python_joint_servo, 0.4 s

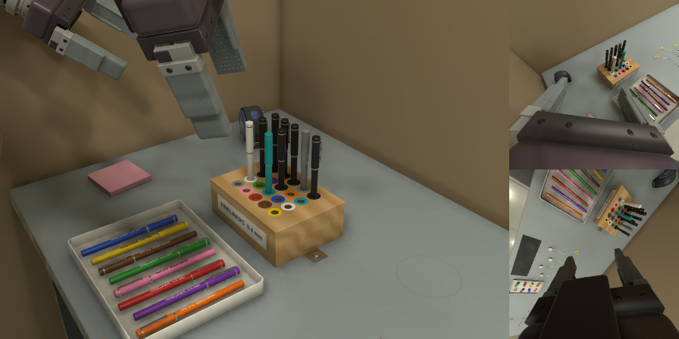R joints -7 -15 40 136 -39 -5 -88, 320 -146 1131, 37 10 -92, 65 68 34, 74. L joints 30 -16 84 110 118 55 -13, 360 174 1085, 71 -43 -56, -63 -74 -23, 94. Torso joints 877. Camera 95 -524 1304, 49 72 -50, 82 -57 -2
right.servo_j([-0.119, -0.259, 0.694, 2.380, -0.679, -0.085, -1.538])
right.gripper.move(0.074)
left.servo_j([0.520, -0.276, 1.465, 1.912, 2.051, 0.959, -0.232])
left.gripper.move(0.094)
torso.move(0.877)

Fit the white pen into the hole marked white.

right.servo_j([-0.229, -0.308, 0.885, 2.186, -0.342, -0.033, -1.457])
left.servo_j([0.521, -0.266, 1.475, 1.898, 2.054, 0.962, -0.238])
torso.move(0.880)
